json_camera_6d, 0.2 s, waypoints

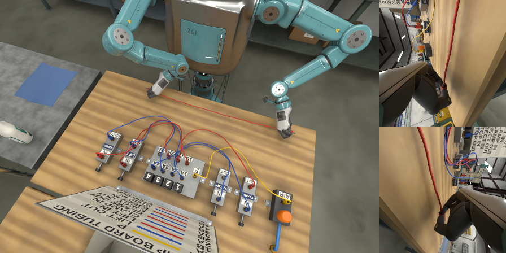R -209 -187 943, -69 2 73, -39 84 -38, 3, tips 18 33 107, 19 58 108, 6 45 62. L 472 28 848, 70 51 50, 35 -85 39, 3, tips 18 -33 107, 18 -58 108, 7 -44 63. Base. Camera 806, 0 -42 -91
{"right": {"position": [-0.209, -0.187, 0.943], "rotation": [0.617, 0.544, 0.569, -0.386, 0.839, -0.383], "gripper": 0.003, "thumb": [0.018, 0.033, 0.107], "index": [0.019, 0.058, 0.108], "middle": [0.006, 0.045, 0.062]}, "left": {"position": [0.472, 0.028, 0.848], "rotation": [-0.626, 0.095, 0.774, 0.350, -0.852, 0.388], "gripper": 0.003, "thumb": [0.018, -0.033, 0.107], "index": [0.018, -0.058, 0.108], "middle": [0.007, -0.044, 0.063]}, "base": [0.000, 0.000, 0.000]}

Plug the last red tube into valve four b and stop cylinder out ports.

{"right": {"position": [-0.208, -0.187, 0.943], "rotation": [0.618, 0.545, 0.567, -0.393, 0.838, -0.378], "gripper": 0.000, "thumb": [0.019, 0.044, 0.101], "index": [0.020, 0.048, 0.102], "middle": [0.006, 0.045, 0.062]}, "left": {"position": [0.472, 0.037, 0.868], "rotation": [-0.632, 0.098, 0.769, 0.348, -0.851, 0.394], "gripper": 0.000, "thumb": [0.018, -0.045, 0.100], "index": [0.020, -0.047, 0.102], "middle": [0.007, -0.044, 0.063]}, "base": [0.000, 0.000, 0.000]}
